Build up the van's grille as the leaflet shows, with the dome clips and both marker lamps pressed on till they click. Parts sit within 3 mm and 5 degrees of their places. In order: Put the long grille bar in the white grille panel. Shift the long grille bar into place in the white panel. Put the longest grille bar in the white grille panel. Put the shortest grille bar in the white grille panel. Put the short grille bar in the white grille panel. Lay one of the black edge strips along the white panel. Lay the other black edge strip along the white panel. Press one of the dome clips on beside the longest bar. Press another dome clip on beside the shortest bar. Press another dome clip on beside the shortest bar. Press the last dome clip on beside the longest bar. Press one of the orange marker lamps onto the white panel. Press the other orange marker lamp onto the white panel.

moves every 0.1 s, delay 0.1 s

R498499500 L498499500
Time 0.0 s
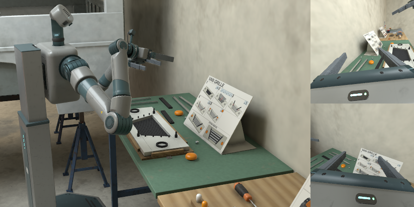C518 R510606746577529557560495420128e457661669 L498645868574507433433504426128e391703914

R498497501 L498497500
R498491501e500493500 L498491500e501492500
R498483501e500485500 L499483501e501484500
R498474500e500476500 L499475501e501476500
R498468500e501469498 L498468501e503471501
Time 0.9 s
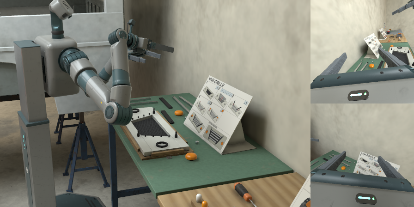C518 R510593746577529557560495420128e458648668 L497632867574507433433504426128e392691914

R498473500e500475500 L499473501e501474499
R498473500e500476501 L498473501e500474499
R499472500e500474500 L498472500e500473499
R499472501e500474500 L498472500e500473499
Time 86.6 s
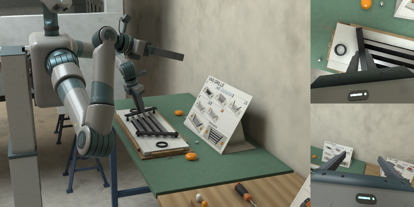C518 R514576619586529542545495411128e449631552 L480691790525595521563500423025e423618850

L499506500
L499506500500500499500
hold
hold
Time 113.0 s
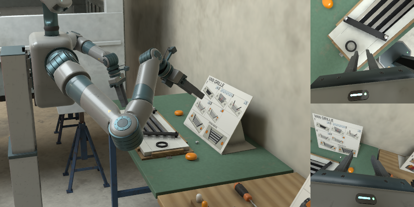C518 R541627659569564534546497411072e474630568 L457687805528596493474500403033e376604865

R485550544494500512500 L488505524500477501500
R489551542494500513493 L488504524500476501500
R497552542494500513500 L487505524500476500500
R504552542494500512492e521513543 L486505523500477500500
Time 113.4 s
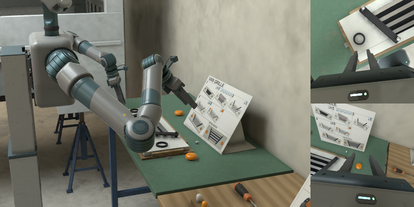C518 R537644674559575529546498411056e485640585 L453689813528596500501500400036e371604866

R509552541495500512500e519509540 L484505523500477501500
R511551541495500511492e516510540 L483504522500477501503
R512550540495500511500 L483505522500476501500
R513550541495500511500 L483505523500476501500
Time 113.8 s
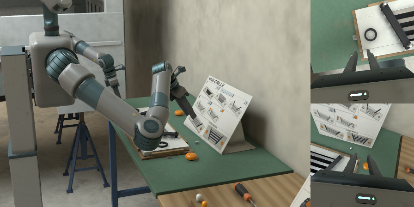C518 R540662688548585523546498411040e491645599 L449691821526596507528500404039e365603865

R514550541496501510500 L484505524500478501500
R514550541496501510500 L485505525500480501500
R513547538496500508500 L488504521500484501500
R512543535497500507497 L491503516500488500500
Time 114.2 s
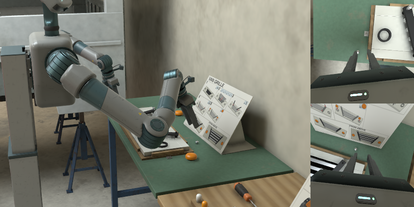C518 R545679702537591518546499411040e495650616 L444693829523596513552500414039e361602865

R509534528498500505500 L494501509501493500500
R507524520499500504500
R504513510
hold
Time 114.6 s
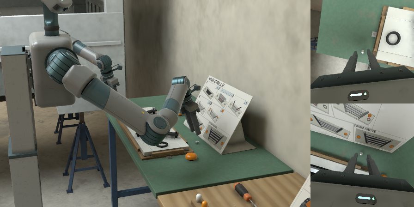C518 R548692713530594514546499411037e496653628 L442694834521597516561500420039e358601865

R501501500 L500498499500500500500
hold
L500499499
hold
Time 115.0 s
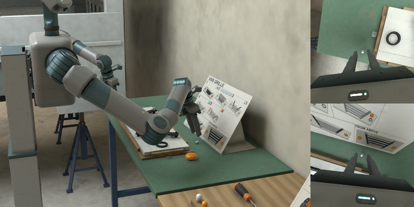C518 R549693714529595515546500411037e496653629 L442694834521597516561500421039e358601865

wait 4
R499499498 L499498498
R498498497
L500498498
hold
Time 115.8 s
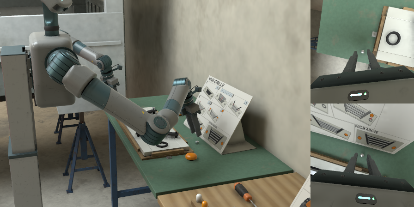C518 R549693714529595515546500411037e496653629 L442694834521597516561500421039e358601865

hold
hold
L501505500
R500499499 L503512500
L503522500
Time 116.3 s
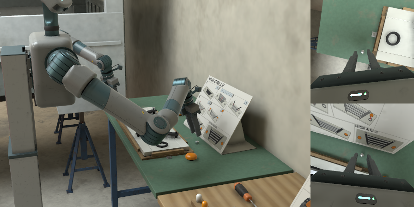C518 R549693714529595515546500411037e496653629 L442694834521597516561500421039e359602865

L502528500
L501527499
L499521499500500500500e509505501
hold
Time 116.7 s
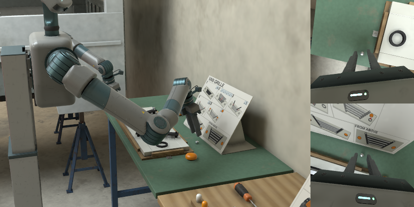C518 R549693714529595515546500411037e496653629 L443702834520597516561500421039e362605865

hold
hold
L499500499500500500468
hold
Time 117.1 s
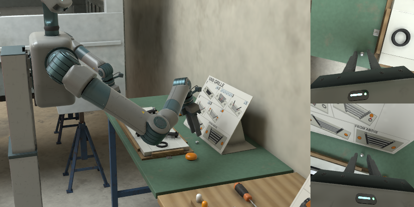C518 R549693714529595515546500411037e496653629 L443705834521597516561500420039e363605865

hold
hold
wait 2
L500492499
L500483498500501500500
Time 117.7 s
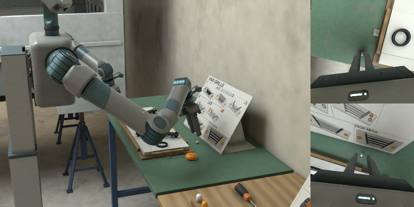C518 R549693714529595515546500411037e496653629 L443705834521597516561500420015e363605865

L501469495500503500500
L503459489500506500500
L509455481500508500500
L516457472500510500500
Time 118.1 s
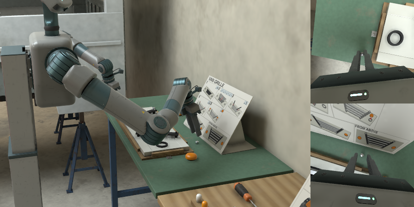C518 R549693714529595515546500411037e496653629 L443698833521597515558500419015e361603865

L526464466500512500500
L535471462500514500500
L540478456500515500500e560505500
L541483449500516500500
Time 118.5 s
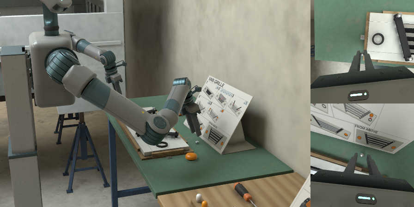C518 R549693714529595515546500411037e496653629 L451685823523597512547500412015e369603866

L538487443500516500500
L535490439500516500500
L531493437500516500500e573509484
L527496435500516500500e572509480
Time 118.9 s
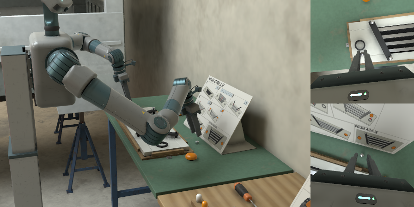C518 R549693714529595515546500411037e496653629 L464680806524597508530500405015e392605864

L523497433500516500500e571508476
L519499431500516500500e569510472
L515499430499516499500e565510468
L512499430499516499500e563509464
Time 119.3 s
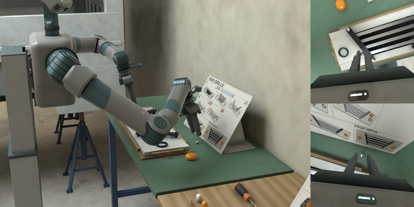C518 R549693714529595515546500411037e496653629 L472680784525597503512500401015e416608856

L508499430499517500500
L504499429500517500500
L500500429500517500500
L497501429500517500500e554510450
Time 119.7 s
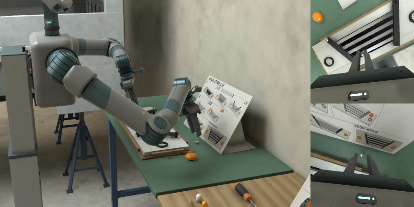C518 R549693714529595515546500411037e496653629 L476680764526597499496500400015e437611843

L497501433499516500500e547508451
L499502438499515500500e541507452
L503502444499513500500e535505455
L507504449499511500500
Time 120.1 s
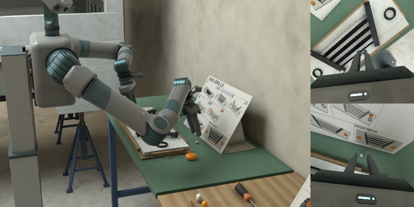C518 R549693714529595515546500411037e496653629 L475680738525597494475500403015e454614827

L509509457500510499500
L509515465500508499500
L506518478
L502518489499503500500
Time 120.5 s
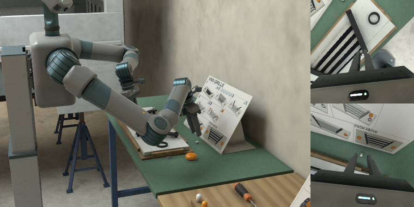C518 R549693714529595515546500411037e496653629 L478683723524597491463500407015e462617813

L500512497
hold
hold
hold
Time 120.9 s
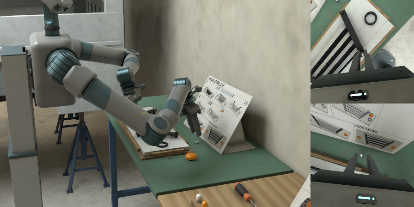C518 R549693714529595515546500411037e496653629 L479688720523597490461500408015e463621811

hold
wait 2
L498500502
hold
hold
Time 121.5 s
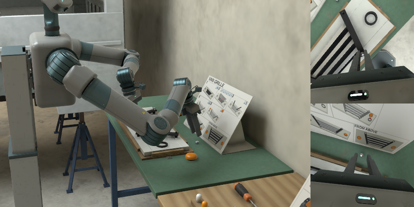C518 R549693714529595515546500411037e496653629 L479688720523597489461500408015e463621811

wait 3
L498501500501499499500
L498503500
L498504500
L499503500
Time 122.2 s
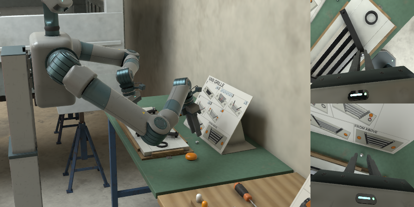C518 R549693714529595515546500411037e496653629 L479689720524597490461500408015e462621811

L499502500
hold
L499500501
L499500501
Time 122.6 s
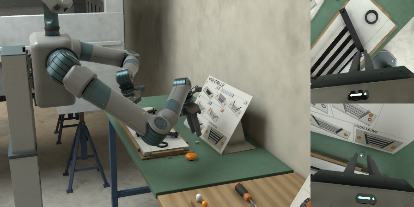C518 R549693714529595515546500411037e496653629 L479690720524597490461501408015e462622811

L498500501
L498500500
hold
L499501499
L499502500
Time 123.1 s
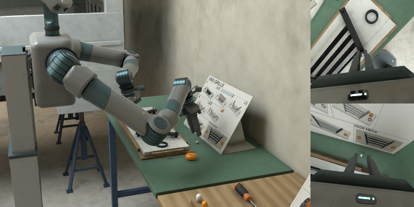C518 R549693714529595515546500411037e496653629 L478690720524597490462501408015e462622811

L499503500
hold
hold
hold
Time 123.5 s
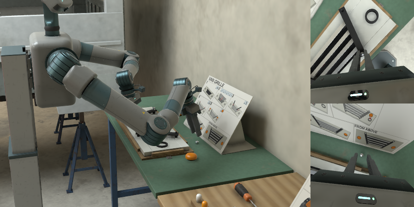C518 R549693714529595515546500411037e496653629 L479691720524597491461501408015e462623811

hold
L499502500
L499505500
L499507500
L499508501
hold
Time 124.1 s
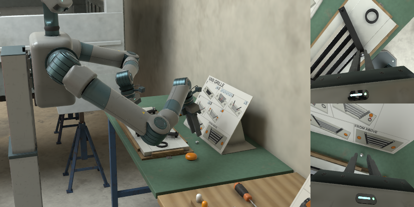C518 R549693714529595515546500411037e496653629 L479692720525596490461501408015e462623811

hold
L499503500
L499499500
L499498500
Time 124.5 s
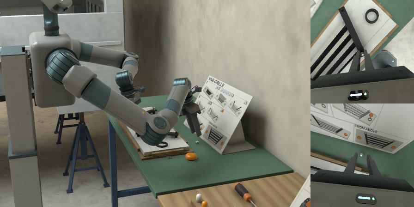C518 R549693714529595515546500411037e496653629 L479692720525596490461501408015e462624811

L499497500
hold
hold
hold
hold
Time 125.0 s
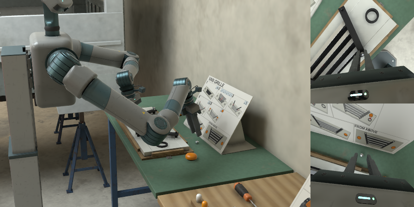C518 R549693714529595515546500411037e496653629 L479692720524597491462500408015e462624811

L499498500500500500510
L499499500
Le501495501
hold
hold
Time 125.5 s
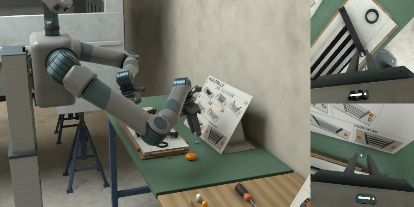C518 R549693714529595515546500411037e496653629 L479692720524597490462500408025e462623811

hold
hold
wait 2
R502504502
R504511504
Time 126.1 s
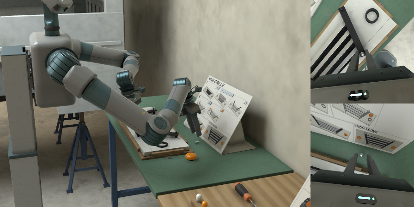C518 R549693714529595515546500411037e496653629 L479692720524597491462500408025e462622811

R504522504
R502529503500501500500
R500529501
R499522500
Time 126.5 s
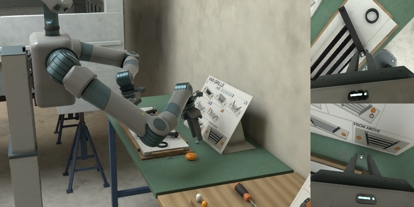C518 R551701715529595514545500411037e495655630 L479692720524597491462500408025e462622811

R499512500
hold
hold
R499499500500500500470
